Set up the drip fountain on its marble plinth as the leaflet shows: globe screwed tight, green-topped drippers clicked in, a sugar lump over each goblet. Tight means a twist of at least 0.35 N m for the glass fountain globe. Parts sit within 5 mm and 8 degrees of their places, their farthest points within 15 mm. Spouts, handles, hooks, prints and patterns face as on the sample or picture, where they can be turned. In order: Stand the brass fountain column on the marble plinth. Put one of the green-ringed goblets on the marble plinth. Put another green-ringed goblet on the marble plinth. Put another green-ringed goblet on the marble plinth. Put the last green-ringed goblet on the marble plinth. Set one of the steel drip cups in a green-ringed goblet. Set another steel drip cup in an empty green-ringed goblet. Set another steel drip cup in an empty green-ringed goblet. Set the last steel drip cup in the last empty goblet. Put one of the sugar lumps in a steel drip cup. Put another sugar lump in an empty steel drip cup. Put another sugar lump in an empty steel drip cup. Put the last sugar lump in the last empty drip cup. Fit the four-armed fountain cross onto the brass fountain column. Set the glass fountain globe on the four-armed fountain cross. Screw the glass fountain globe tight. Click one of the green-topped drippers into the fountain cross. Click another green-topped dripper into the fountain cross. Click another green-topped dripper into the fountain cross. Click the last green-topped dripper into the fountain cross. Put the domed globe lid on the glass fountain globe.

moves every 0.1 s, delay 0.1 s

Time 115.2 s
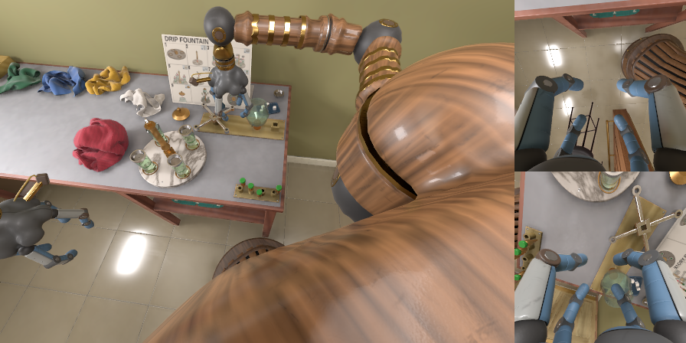C562 R481637397500600500550500587072t500454679i546500679m500546679r454500679e586573382 L367639275500600500583500555090t500555679i555500679m500445679r445500679e338558175

R532504539501502499500e517500493
R532505540501503499500e516502493
R532505540501503500500
R530506540501502500500
R530506541501502500500
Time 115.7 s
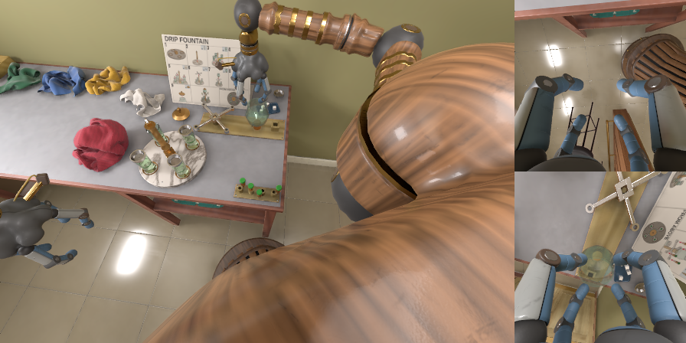C562 R498639419500600500554500584072t500454679i546500679m500546679r454500679e595573378 L367639275500600500583500555090t500555679i555500679m500445679r445500679e338558175

R529507541501502500500
R529509541501502500500
R528511540501502500500
R527512540501502500500
R526514541501502500500
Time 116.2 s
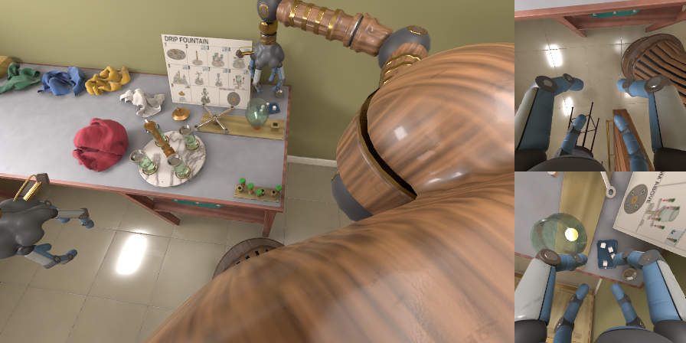C562 R514645442500600500557501582072t500454679i546500679m500546679r454500679e596574377 L367639275500600500583500555090t500555679i555500679m500445679r445500679e338558175

R525517540501503500500e486510506
R523522538
R521526537502502499500
R519531533502502499500
R515536528501502500500
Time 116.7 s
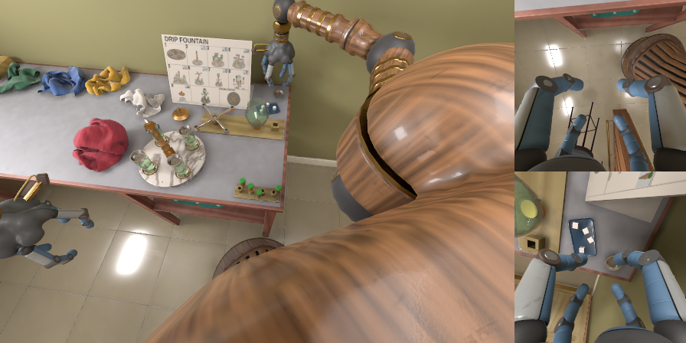C562 R527657464500600499560501580072t500454679i546500679m500546679r454500679e588579380 L367639275500600500583500555090t500555679i555500679m500445679r445500679e338558175

R511539519
R506537512502501499500
R502529505
R500519500
R499509498
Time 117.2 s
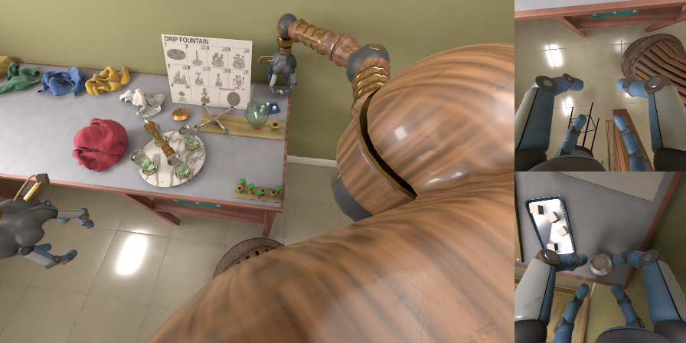C562 R532676473500600500562500579072t500454679i546500679m500546679r454500679e580587381 L367639275500600500583500555090t500555679i555500679m500445679r445500679e338558175

hold
hold
hold
hold
hold
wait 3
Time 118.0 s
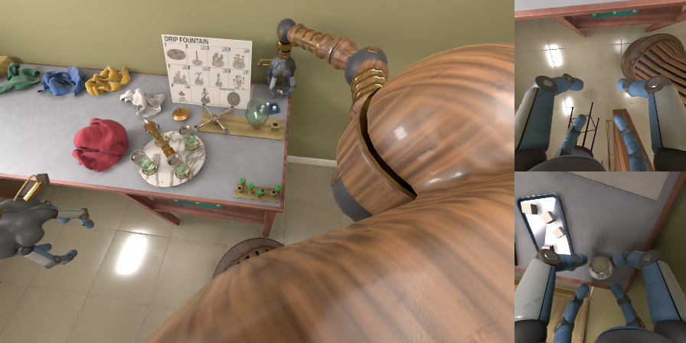C562 R532678473500600500562499579072t500454679i546500679m500546679r454500679e580588381 L367639275500600500583500555090t500555679i555500679m500445679r445500679e338558175

R499498499
hold
R499499498
R500499498
hold
R500500499500501501500
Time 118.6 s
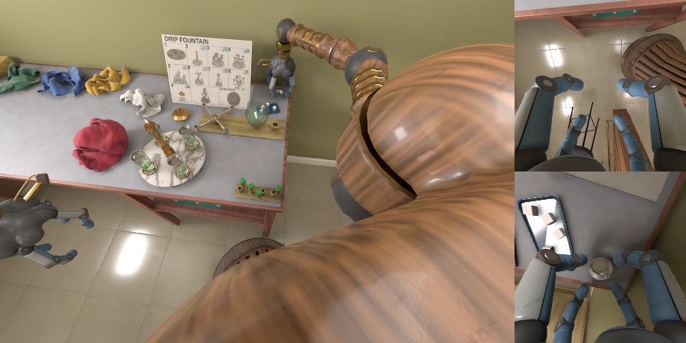C562 R532677472500600500562499579072t500454679i546500679m500546679r454500679e580588381 L367639275500600500583500555090t500555679i555500679m500445679r445500679e338558175

R500507499
R501515499
R501515499
R501511499
R501506499
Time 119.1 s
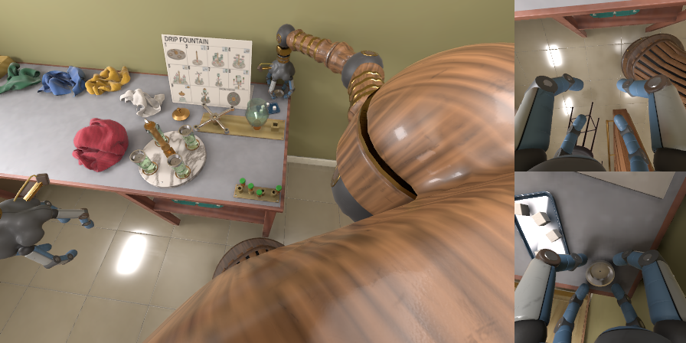C562 R532684473500600500562500578072t500454679i546500679m500546679r454500679e578591381 L367639275500600500583500555090t500555679i555500679m500445679r445500679e338558175

R500501498
hold
hold
Rt500503500i498500500m500497500r502500500
Rt500505500i495500500m500495500r504500500
Rt500505500
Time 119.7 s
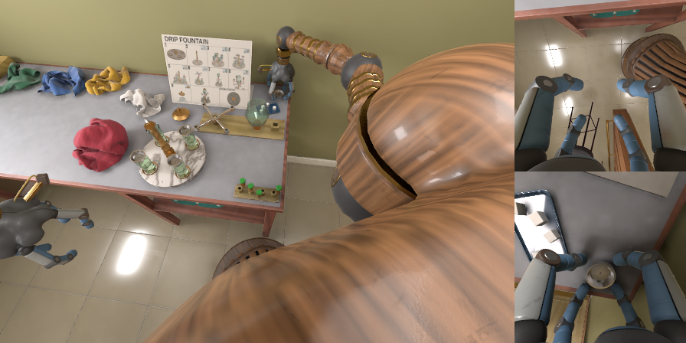C562 R532684472500600500562500578070t500456679i545500679m500545679r455500679e578591381 L367639275500600500583500555090t500555679i555500679m500445679r445500679e338558175

R500499499t500505500i495500500m500495500r504500500
Rt500505500i495500500m500495500r504500500
Rt500505500i495500500m500495500r504500500
Rt500505500i495500500m500495500r504500500
R501498499t500505500i495500500m500495500r504500500
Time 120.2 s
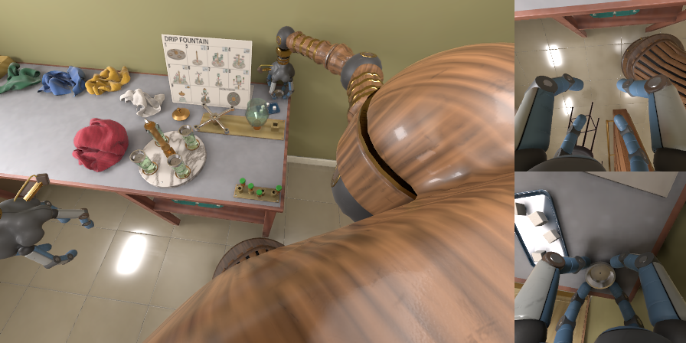C562 R532684472500600500562500578054t500464679i538500679m500538679r461500679e578591381 L367639275500600500583500555090t500555679i555500679m500445679r445500679e338558175

R501491499t500501500i495500500m500499500r504500500
R500482498i499500500m500500499r504500500
R498469495500499500500t500504499i497500499m500496499r502500500
R494458492t500507498i493500497m500491497r506500498
R488453486500498500500t500510496i488500495m500486495r510500496e509483501
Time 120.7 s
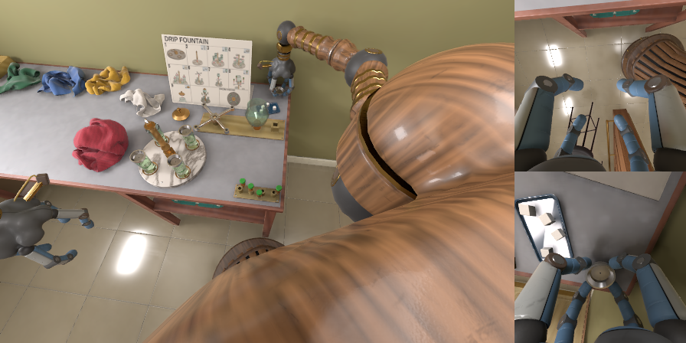C562 R531675471500600501562500579052t500465680i536500679m500537679r463500679e583585381 L367639275500600500583500555090t500555679i555500679m500445679r445500679e338558175

R482456479499498500500t500510496i487500495m501485495r512500495
R475464473499498500500
R470470469499498500500i488499495
R465477467499498500500
R461482467499498500500
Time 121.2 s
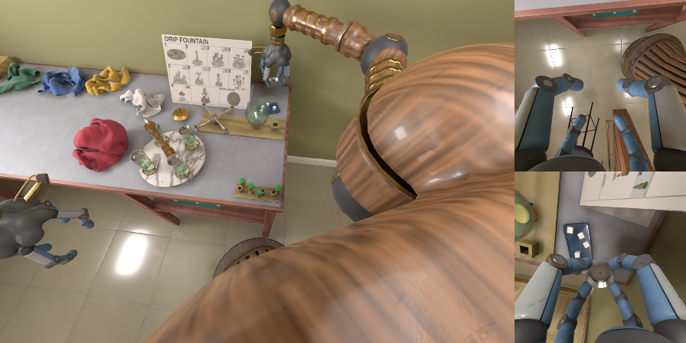C562 R518654459500600501559499581050t500466679i534500679m500536679r464500679e588577380 L367639275500600500583500555090t500555679i555500679m500445679r445500679e338558175

R459486468499498500500
R458489468499498501500
R457491469499497501500
R457492470499497500500e477501508
R456494471499498500500e474503508
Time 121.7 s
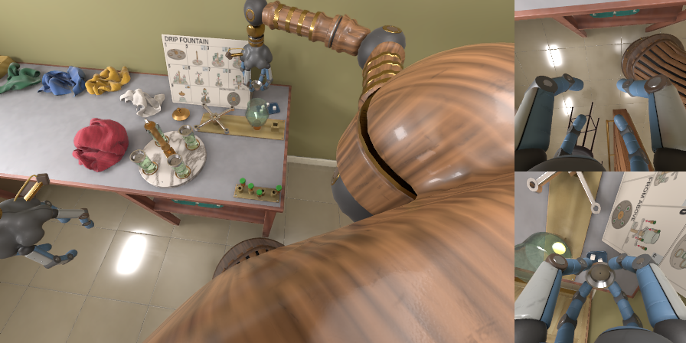C562 R495648442500600501555500583050t500466679i534500679m500536679r464500679e581575383 L367639275500600500583500555090t500555679i555500679m500445679r445500679e338558175

R456495472499498500500e472502508
R455495473500497501500e470502508
R455495473500497501500
R455495474
R455496475500498500500
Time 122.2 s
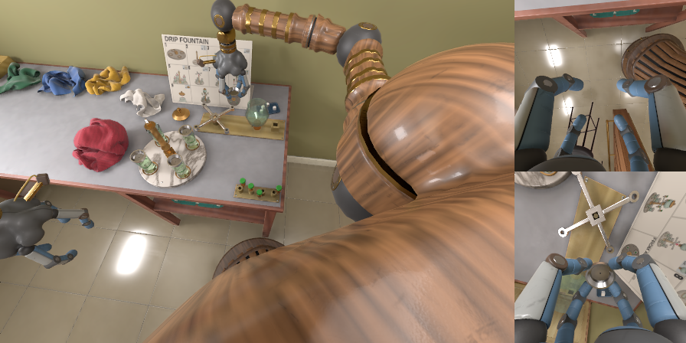C562 R470646427500600500551500586050t500466679i534500679m500536679r464500679e565575387 L367639275500600500583500555090t500555679i555500679m500445679r445500679e338558175

R454496475500497500500
R454496476
R454496476500498501500
R454496477500497501500e458504500
R455496478500497500500
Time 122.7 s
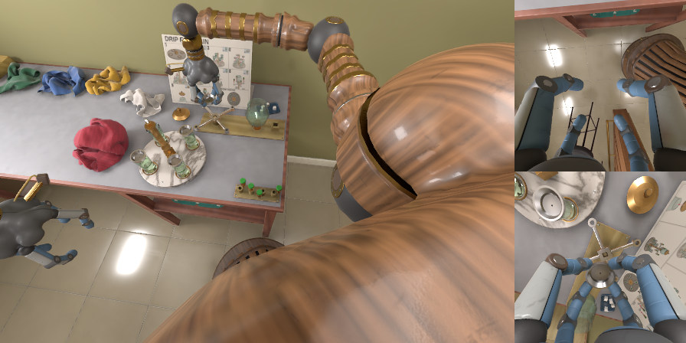C562 R444644414500600500548500588050t500466679i534500679m500536679r464500679e544574389 L368640275500600500583500555090t500555679i555500679m500445679r445500679e339558175

R454497477500498500500
R453498477500498501500
R454498478500498501500
R454498479500498501500
R454499479500498501500
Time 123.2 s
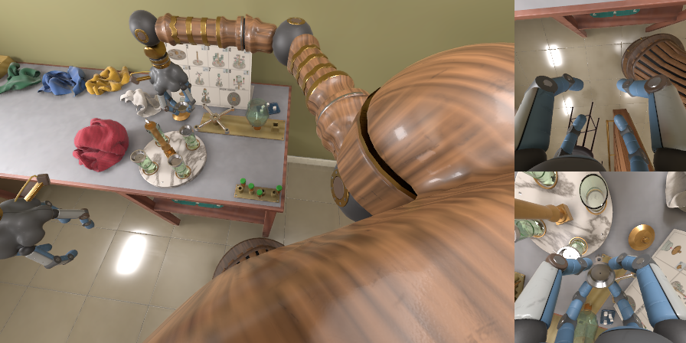C562 R418643402501600499544500590050t500466679i534500679m500536679r464500679e519573386 L368640275500600500583500555090t500555679i555500679m500445679r445500679e339558175

R454502479501498501500
R455506479501498501500
R461512481500498501500
R469518484500498501500
R482519491
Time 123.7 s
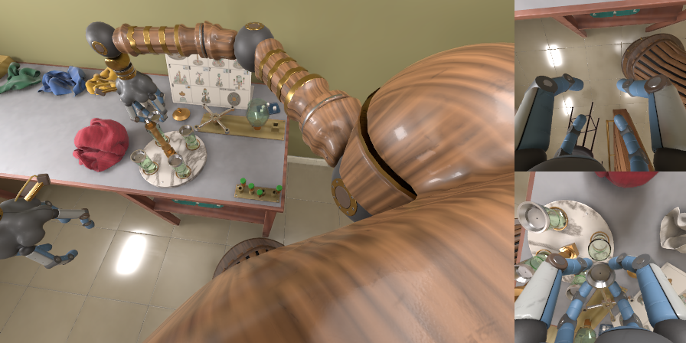C562 R393647391501600499541501591050t500466679i534500679m500536679r464500679e496574378 L368640275500600500583500555090t500555679i555500679m500445679r445500679e339558175

R494515496
R501508499
hold
hold
hold
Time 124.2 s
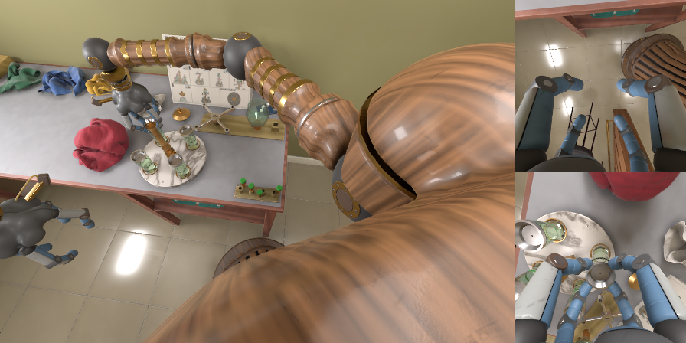C562 R390653389500600499540501592050t500466679i534500679m500536679r464500679e494576376 L368640275500600500583500555090t500555679i555500679m500445679r445500679e339558175

hold
hold
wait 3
R502499500
R503500500
hold
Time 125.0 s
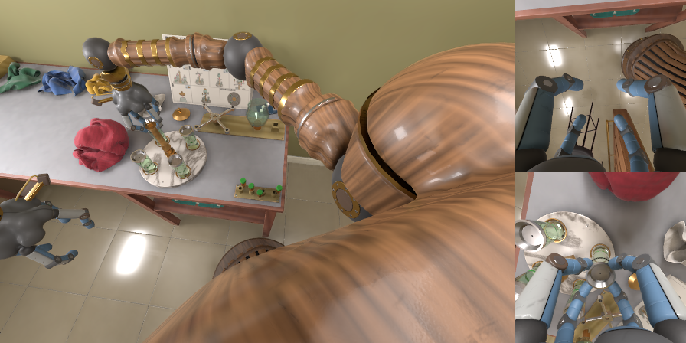C562 R390653390500600500540501592050t500466679i534500679m500536679r464500679e494577377 L368640275500600500583500555090t500555679i555500679m500445679r445500679e339558175

R502499500
Re495505497
hold
R502501499501500500500
R501503498
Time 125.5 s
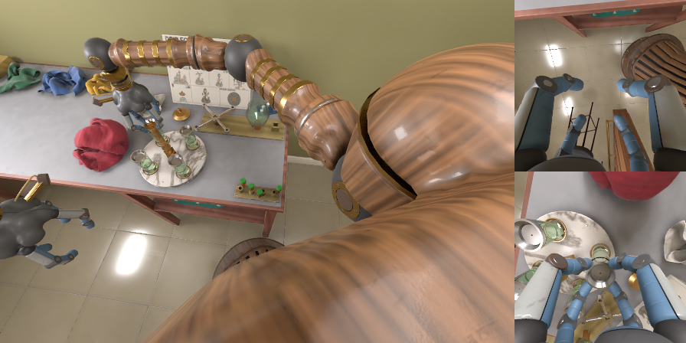C562 R390653390500600500540501592050t500466679i534500679m500536679r464500679e494578377 L368640275500600500583500555090t500555679i555500679m500445679r445500679e339558175

R501506498501500501500
R501507499
R501507499
R501506499
R502504499i489500496m501486494r511501495
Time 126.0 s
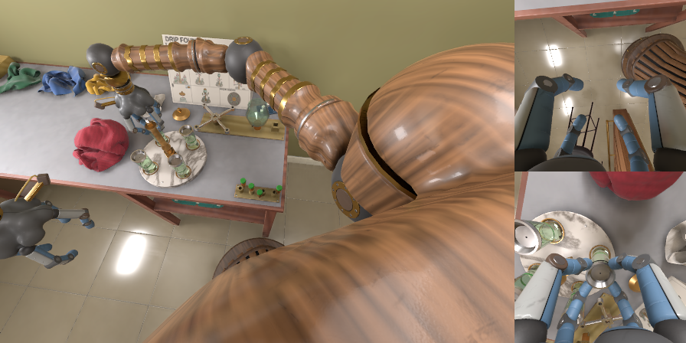C562 R390657389499600501540500592050t500466679i534500679m500536679r464500679e494580376 L368640275500600500583500555090t500555679i555500679m500445679r445500679e339558175

R502501500
hold
hold
hold
hold
hold
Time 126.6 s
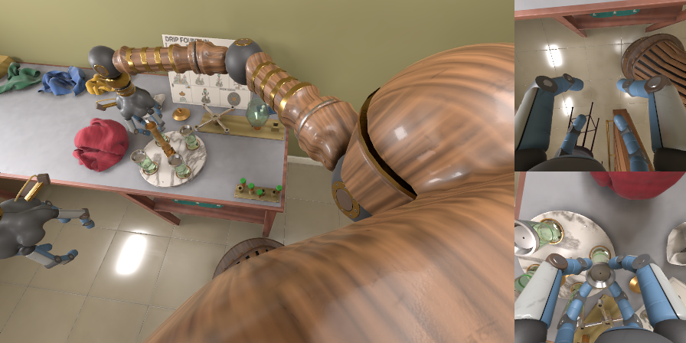C562 R390658389499600501540500592053t500465679i536500679m500537679r463500678e495580376 L368640275500600500583500555090t500555679i555500679m500445679r445500679e339558175

Rt500504498i494500498m500493497r505500498
Rt500500499i499500500m500499500r501500500
Rt500499500i501500500m500501500r499500500
Rt500499500i502500500m500502500r499500500
Rt500498500i502500500m500502500r498500500
Rt500497500i503500500m500503500r497500500
Rt500490500i508500500m500508500r490500500
Ri508500500
Rr494500501
hold
